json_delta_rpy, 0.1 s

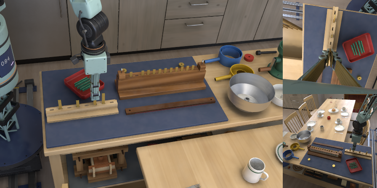R 635 -124 105, 0 0 -100, -50 87 0, 1. Base. Camera 1019 -1042 1081, -14 70 -69, 96 27 8

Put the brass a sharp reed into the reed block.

{"arm": {"position": {"x": 0.1, "y": 0.5, "z": 18.8}, "grip": 0.00}}
